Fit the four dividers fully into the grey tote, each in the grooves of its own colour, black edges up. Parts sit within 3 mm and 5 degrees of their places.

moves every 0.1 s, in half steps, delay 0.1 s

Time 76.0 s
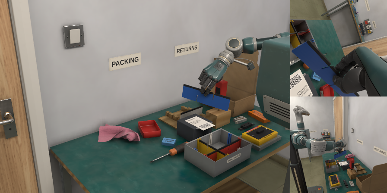C522 R564619554459591511454491412000t515540623i521554625m503554624r490540566l479539559e669562554

R508500458501462498500
R508502458501462498500
R510502457501462498500
R508502458503464499500
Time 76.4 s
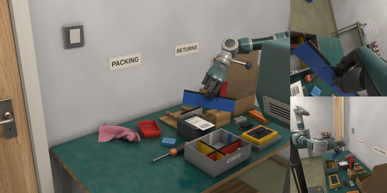C522 R566620546458591501480492402000t515540623i521554625m503554624r490540566l479539559e665562555

R507506460503464499500e472498508
R506514462501462498500
R505520466501462498500
R503528472501462496500
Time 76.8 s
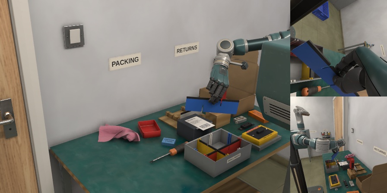C522 R567621537460591491507493401000t515540623i521554625m503554624r490540566l479539559e659563557

R504534476501462496500
R503538478501462498500
R503538480503462499500e454514504
R502540482503462499500e451514502
